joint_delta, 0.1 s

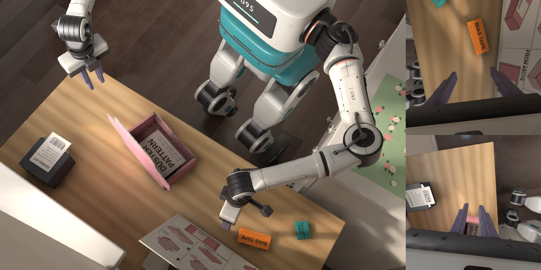R joints 99 29 -90 69 -84 97 -47, 566 -199 218, 0 0 -100, -100 5 0, 28. L joints 101 53 -115 87 -84 75 -36, 508 351 85, 1 3 -100, 93 37 2, 89. Torso joints 329. Base. Camera 786 477 1338, -28 -27 -92, -73 68 2

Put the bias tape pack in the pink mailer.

R499500499500499499500500 L505545482456516494458497 T501 B500500500
